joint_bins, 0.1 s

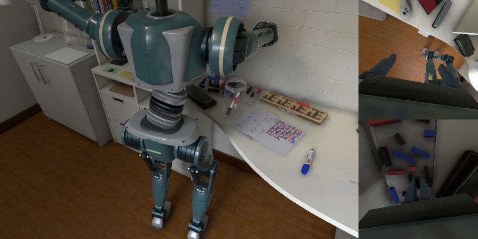R joints 81 18 -110 78 86 -66 152, 492 -77 63, 0 0 -100, -100 1 0, 10. L joints -1 112 14 128 -65 87 -140, 313 338 354, 0 0 -100, 0 -100 0, 110. Torso joints 416. Base. Camera -684 -364 756, 71 33 -63, 38 -92 -5

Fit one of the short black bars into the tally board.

129 139 125 133 128 130 101 0 127 127 127 129 126 127 128 255 130 128 128 128
